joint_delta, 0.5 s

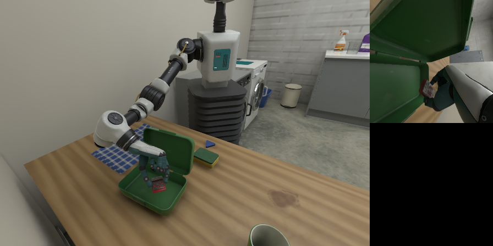R joints 49 36 42 -105 89 43, 611 -369 82, 58 9 -81, -15 99 0, 21, tips 14 22 124, 14 70 125, 6 45 63, -10 43 56, -22 42 50. Torso joints 271. Camera 985 -318 486, -87 10 -48, 14 99 -4

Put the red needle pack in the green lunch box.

R494490460498482457485t501512498i502488497r500499500l501499501
